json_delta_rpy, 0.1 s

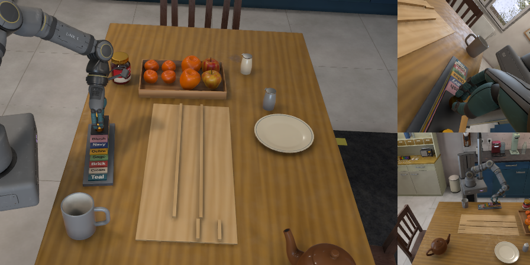R 355 217 79, 0 -2 -100, -35 -94 1, 11, tips 13 27 104, 19 49 105, 6 53 105. Base. Camera 292 -963 1027, 23 73 -64, 96 -26 5

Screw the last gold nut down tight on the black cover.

{"arm": {"position": {"x": 0.0, "y": 0.3, "z": 6.5}, "grip": 0.29, "middle": {"middle_x": 0.1, "middle_y": -1.0, "middle_z": -0.4}}}
